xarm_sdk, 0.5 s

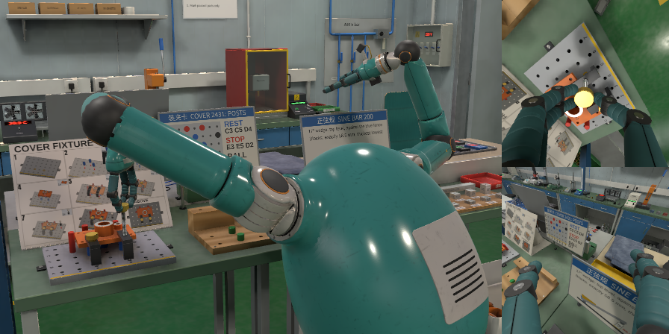R 405 -424 403, 88 21 -42, 28 -96 11, 126, tips 0 -75 146, 12 74 147, -12 74 147. L 524 278 151, 3 -2 -100, -54 84 -3, 22, tips 0 20 145, 12 -19 146, -12 -20 146. Base. Camera -642 956 547, 70 -67 -23, -70 -72 -1
right.set_servo_cartesian([405.0, -423.6, 403.2, 165.7, -64.6, 29.1])
right.set_gripper_position(850)
right.move_thumb(0.0, -74.9, 145.6)
right.move_index(11.5, 73.6, 146.7)
right.move_middle(-11.5, 73.6, 146.7)
left.set_servo_cartesian([524.4, 277.6, 151.5, -178.3, 0.8, -147.6])
left.set_gripper_position(147)
left.move_thumb(0.0, 19.7, 145.0)
left.move_index(11.5, -18.5, 146.2)
left.move_middle(-11.5, -19.9, 146.5)
base.move(0.0, 0.0, 0.0)

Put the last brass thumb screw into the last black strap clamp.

right.set_servo_cartesian([405.2, -423.9, 403.0, 165.7, -64.6, 29.1])
left.set_servo_cartesian([524.0, 276.6, 143.1, -178.1, 0.8, -147.7])
left.set_gripper_position(43)
left.move_thumb(0.0, 11.5, 142.0)
left.move_index(11.5, -11.9, 144.0)
left.move_middle(-11.5, -11.9, 143.9)
base.move(0.0, 0.2, 0.0)
